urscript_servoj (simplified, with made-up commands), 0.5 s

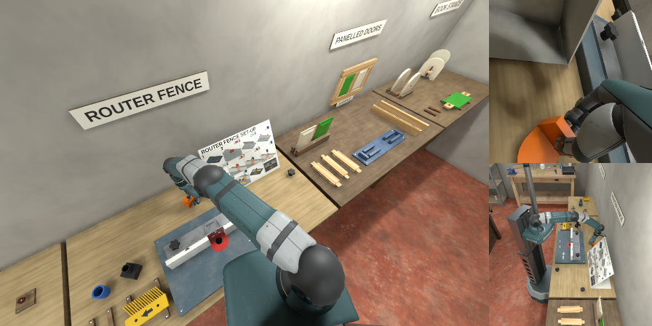R joints -37 85 44 77 154, 519 344 38, -5 30 -95, -51 -83 -23, 9, tips 14 32 124, 21 57 125, 4 55 125. Torso joints 830. Base. Camera 15 160 925, 62 -11 -78, -17 -99 0
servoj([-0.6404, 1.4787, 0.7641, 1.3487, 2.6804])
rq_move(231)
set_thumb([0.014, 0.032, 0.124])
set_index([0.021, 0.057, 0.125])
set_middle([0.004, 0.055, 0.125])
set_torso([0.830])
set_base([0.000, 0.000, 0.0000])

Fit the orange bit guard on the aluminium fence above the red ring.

servoj([-0.6256, 1.2531, 1.0558, 1.2126, 2.4853])
rq_move(255)
set_thumb([0.016, 0.047, 0.119])
set_index([0.021, 0.046, 0.121])
set_middle([0.004, 0.049, 0.122])
set_base([0.000, 0.000, 0.0006])
